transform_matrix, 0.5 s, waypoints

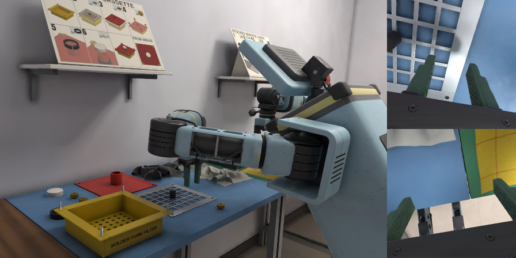R 402 -159 153, 0 0 -100, 0 -100 0, 110. L 511 158 45, 0 0 -100, 1 -100 0, 44. Base. Camera -237 998 410, 66 -74 -15, -74 -67 4
right matrix: 1.000 0.000 0.000 0.402 0.000 -1.000 0.000 -0.159 0.000 0.000 -1.000 0.153; gripper: 0.110
left matrix: 1.000 0.008 -0.001 0.511 0.008 -1.000 -0.001 0.158 -0.001 0.001 -1.000 0.045; gripper: 0.044
base: 0.000 0.000 0.000

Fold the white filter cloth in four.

left matrix: 1.000 0.007 0.000 0.516 0.007 -1.000 -0.002 0.192 0.000 0.002 -1.000 0.062
